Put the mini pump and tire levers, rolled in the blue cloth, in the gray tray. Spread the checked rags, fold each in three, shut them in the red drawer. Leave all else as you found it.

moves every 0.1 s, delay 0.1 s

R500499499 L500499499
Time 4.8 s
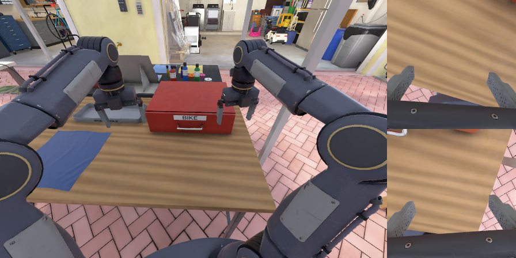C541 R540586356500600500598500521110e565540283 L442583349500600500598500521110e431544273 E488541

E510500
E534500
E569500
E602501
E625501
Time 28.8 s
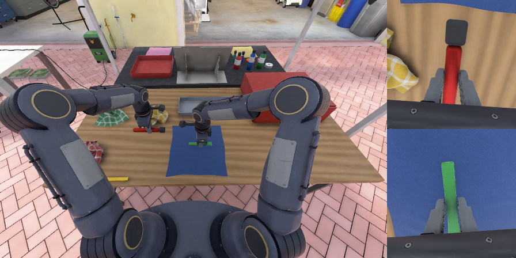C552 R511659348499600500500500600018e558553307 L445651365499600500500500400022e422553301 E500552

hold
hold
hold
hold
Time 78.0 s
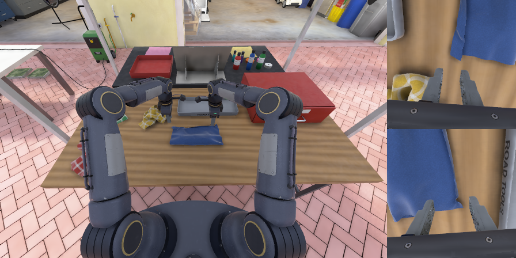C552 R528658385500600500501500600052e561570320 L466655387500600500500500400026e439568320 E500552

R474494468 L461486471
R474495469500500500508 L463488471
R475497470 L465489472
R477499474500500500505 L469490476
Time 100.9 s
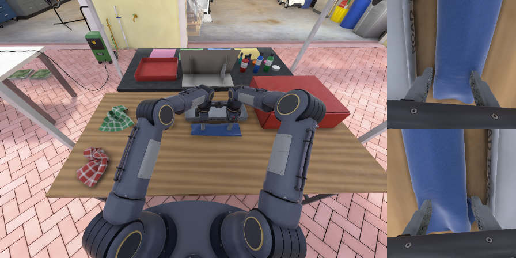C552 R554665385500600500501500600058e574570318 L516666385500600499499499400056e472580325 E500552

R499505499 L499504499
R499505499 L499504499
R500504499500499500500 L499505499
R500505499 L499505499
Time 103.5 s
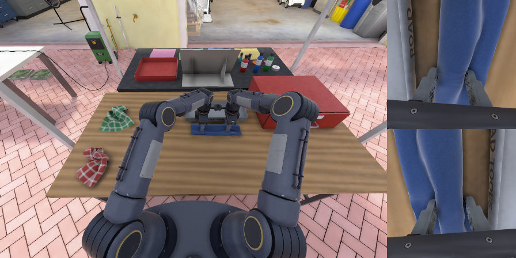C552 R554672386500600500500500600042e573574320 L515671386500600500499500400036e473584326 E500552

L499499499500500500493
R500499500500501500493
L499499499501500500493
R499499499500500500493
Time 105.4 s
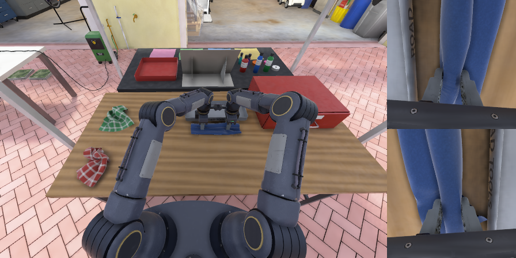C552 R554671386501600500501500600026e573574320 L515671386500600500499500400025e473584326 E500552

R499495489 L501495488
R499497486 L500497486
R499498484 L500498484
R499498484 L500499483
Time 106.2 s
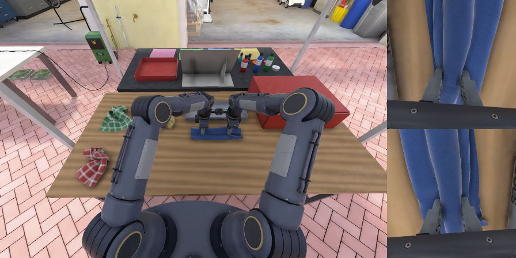C552 R554670376500600500501500600026e576566315 L515670376500600500499500400025e471575322 E500552

R499499482 L500499482
R499499483 L500499482
R498499482 L499499482
R498499482 L499499482
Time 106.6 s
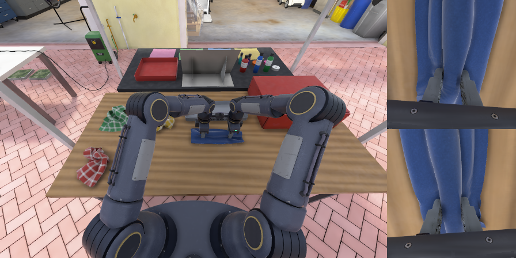C552 R554670369500600500501500600026e577563311 L515670369500600500499500400025e470570320 E500552

R499498483 L500499482
R499499483 L500499483
R499499483 L500499483
R499499483 L500499483
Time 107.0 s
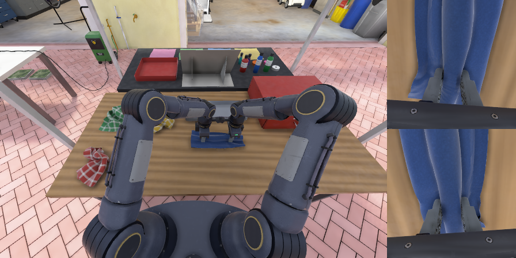C552 R554670362500600500501500600026e577559308 L515670362500600500499500400025e469566317 E500552

R499499484 L500499484
R499501485 L500501485
R499502488 L500502488
R499503491 L500503491
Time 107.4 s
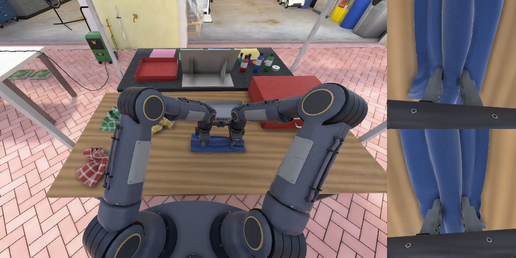C552 R554670356500600500501500600026e578556305 L515670356500600500499500400025e469563315 E500552

hold
hold
L500499499
hold
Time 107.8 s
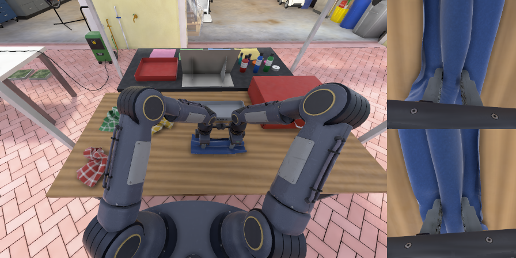C552 R554671354500600500501500600026e578556305 L515671354500600500499500400025e469562314 E500552

hold
hold
R499499499500500500510 L500499499500500499510
L500499499500500499509
hold
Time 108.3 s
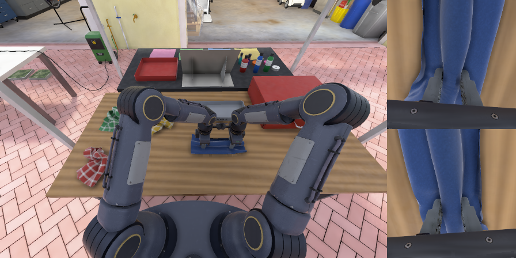C552 R554671354500600500501500600026e578556305 L515671354500600500499500400025e469562314 E500552

hold
hold
hold
hold
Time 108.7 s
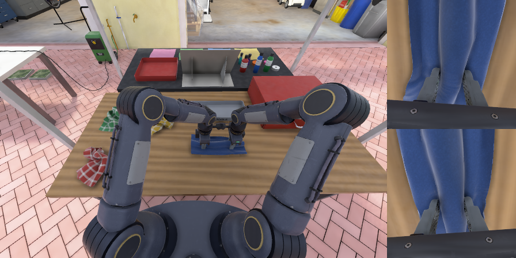C552 R554671354500600500501500600036e578556305 L515671354500600500499500400034e469562314 E500552

hold
R500491499 L499491499
R500482500 L498483499
R500475500 L498476499
R501475500500500500495 L496477501500500501497
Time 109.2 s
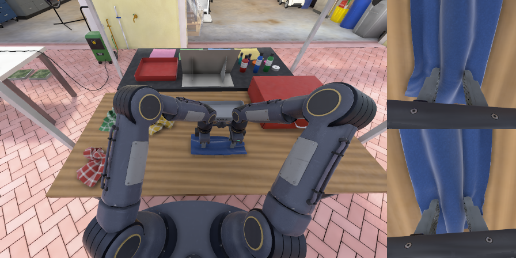C552 R554667354500600500501500600036e578555303 L515667354500600500499500400034e468561313 E500552

R505481502 L494482505
R509488505500500500493 L490488509500500500493
R515493511 L485493516
R519494514 L481494523
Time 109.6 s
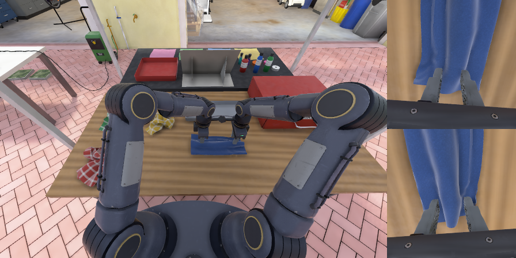C552 R557660356500600500501500600032e579552299 L512660357500600500499500400027e465558312 E500552

R518496514500500499496 L482497522
R514498511 L485499516
R507499505 L492499508
L497499502500500500497
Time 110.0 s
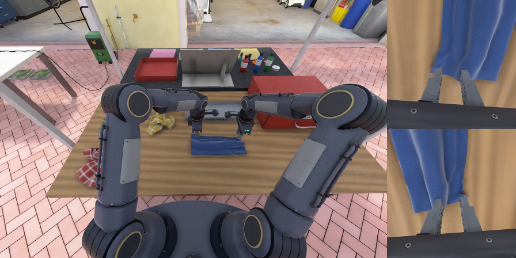C552 R564659361500600500501500600025e582554300 L506659365500600500499500400027e461560314 E500552

R500499499
hold
L499499499500500500497
L499499499500500500497
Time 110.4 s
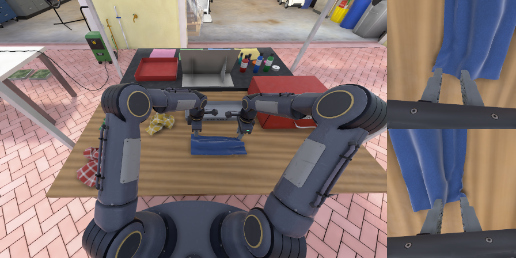C552 R564659361500600500501500600025e582554300 L506659365500600500499500400027e461560315 E500552

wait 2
R499503500 L499503502
R500506501501500500497 L498507505
R501511503 L497512508500500500497
R501514503500500501500 L497514508
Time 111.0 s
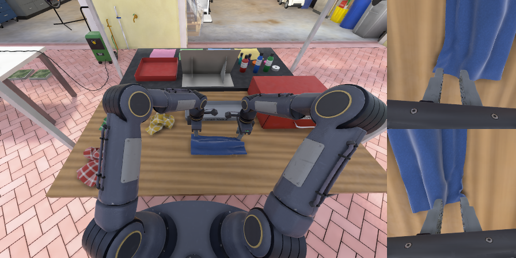C552 R564661361500600500501500600025e582555301 L505661366500600500499500400024e461561316 E500552

R501516502 L498516506
R500516501 L499516504
R500516500 L499517501
R500517499 L499517500501500500500
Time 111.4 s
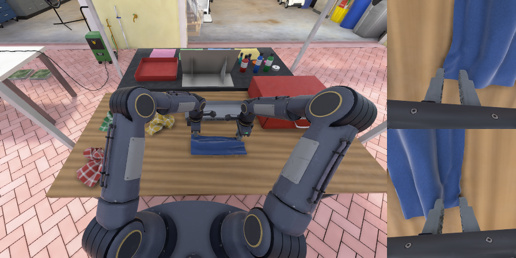C552 R564667363499600500501500600022e582558304 L505667369500600499499499400021e462566319 E500552

R500513499500499500497 L499513499
R499510499 L499509499
L499504499
R500501499
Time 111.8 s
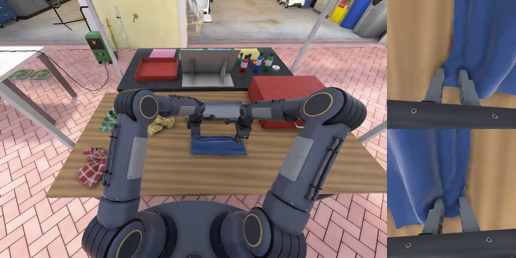C552 R565673363499600500500500600021e582561307 L505673369500600500499500400021e463568320 E500552

L500499499500500500497
L500499499500500500496
L500500499500500500509
hold
hold
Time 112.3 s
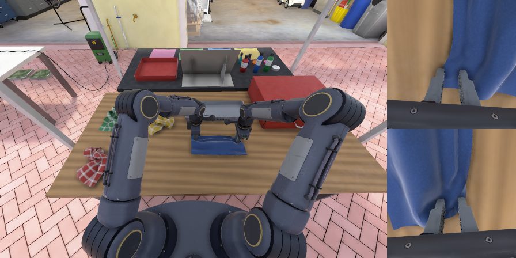C552 R565673363499600500500500600019e583561307 L505673369500600500499500400017e463569321 E500552

hold
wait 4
R499500499
R499501499 L499500499
R499502499 L499502499
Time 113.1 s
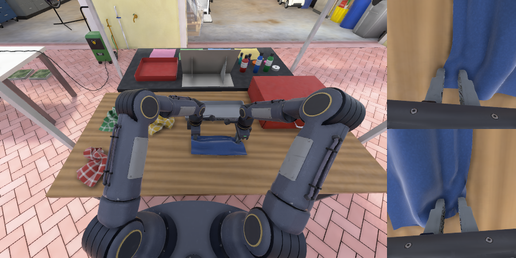C552 R565673363499600500500500600019e583561307 L505674369500600500499500400020e463569321 E500552

R499502499 L499503499
L499504499
hold
R499502499500500500494 L499503499500500500493
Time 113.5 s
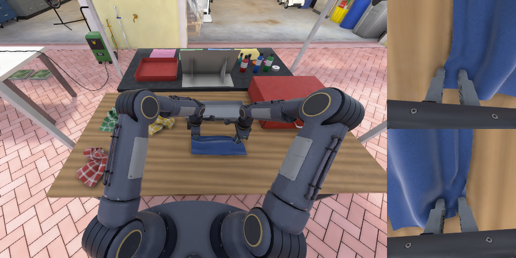C552 R565674363499600500500500600019e582562308 L505674370500600500499500400020e463569321 E500552

hold
R500502498500500500490 L499503498500500500490
L499502497
R500502498500500500493 L499502497500500500497
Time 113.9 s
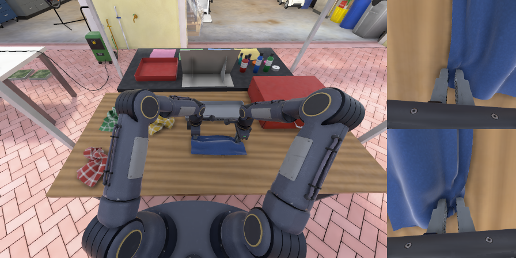C552 R565674363499600501500499600009e582561308 L505674370500600501499501400010e463569321 E500552

R499502497 L499502497
L499503497499500500495
hold
L499502497
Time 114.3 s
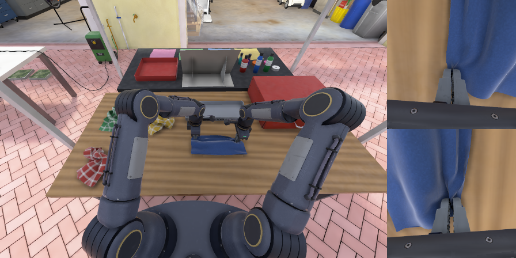C552 R565674363499600501500499600005e583561308 L505674369500600500499500400002e463569321 E500552

R500502497 L499502497500500500500
L500503497
hold
hold
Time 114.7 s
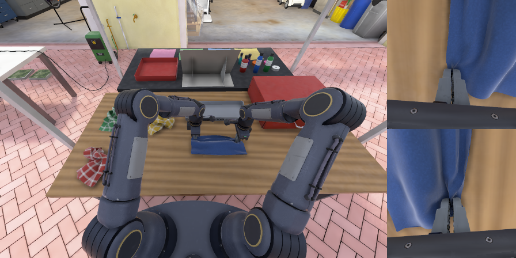C552 R565674363499600501500499600005e583561307 L505674369500600501499501400002e463569321 E500552

hold
R500495498499501499500 L499496498
R501488498 L499489498
R501479498499500500495 L499480497
R501475498500500500500 L499474496
